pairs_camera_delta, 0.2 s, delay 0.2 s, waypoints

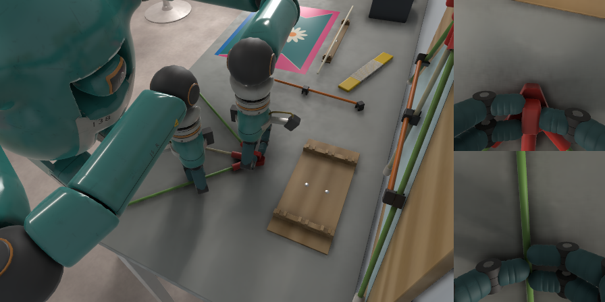R -60 61 654, 8 65 75, -34 -69 64, 0, tips 0 -9 129, 12 6 131, -12 6 131. L 59 12 667, 9 63 77, -33 75 -58, 8, tips 0 14 130, 12 -11 130, -12 -11 130. Base. Camera 535, -9 -64 -76

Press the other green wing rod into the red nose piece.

R: position x=-5 y=+2 z=-1 rotation rx=+0.2 ry=-0.2 rz=-0.8 thumb thumb_x=+0 thumb_y=+21 thumb_z=-17 index index_x=+0 index_y=-18 index_z=-13 middle middle_x=+0 middle_y=-18 middle_z=-13 | L: position x=-4 y=+2 z=+1 rotation rx=-0.4 ry=-0.4 rz=+0.1 grip=-8 thumb thumb_x=+0 thumb_y=-20 thumb_z=-14 index index_x=+0 index_y=+18 index_z=-12 middle middle_x=+0 middle_y=+17 middle_z=-10 | base forward=+0 left=+0 turn_left=+0.0
